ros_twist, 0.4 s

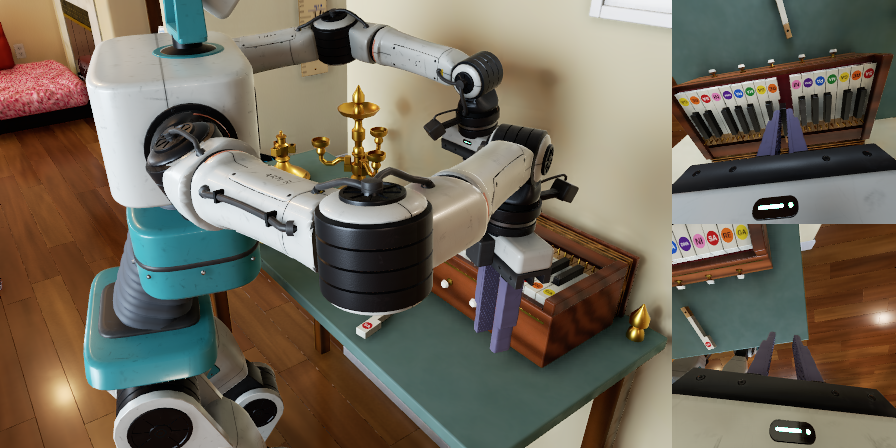R 400 -350 148, 0 0 -100, 0 -100 0, 32. L 536 -65 166, 15 5 -99, -29 96 1, 11. Base. Camera 27 -876 658, 25 84 -48, 96 -29 -2

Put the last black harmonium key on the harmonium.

right_twist: {linear: {x: 0.000, y: 0.000, z: 0.000}, angular: {x: 0.00, y: 0.00, z: 0.00}}
right_gripper: {position: 0.032}
left_twist: {linear: {x: 0.002, y: 0.000, z: -0.007}, angular: {x: 0.00, y: 0.00, z: -0.02}}
left_gripper: {position: 0.000}
cmd_vel: {linear: {x: 0.000, y: 0.000}, angular: {z: 0.000}}
